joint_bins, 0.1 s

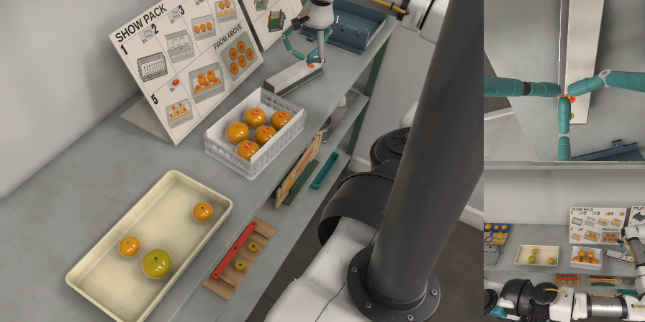R joints 74 91 -66 99 89 -89 47, 460 -645 905, 7 -1 -100, 78 -63 6, 9, tips 0 -11 167, 9 6 168, -10 5 168. Torso joints 286. Base. Camera 15 230 1628, 39 -52 -76, -79 -61 1

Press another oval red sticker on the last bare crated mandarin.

128 128 129 127 127 128 122 14 128 128 128 128 128 128 128 128 128 128 128 128 128
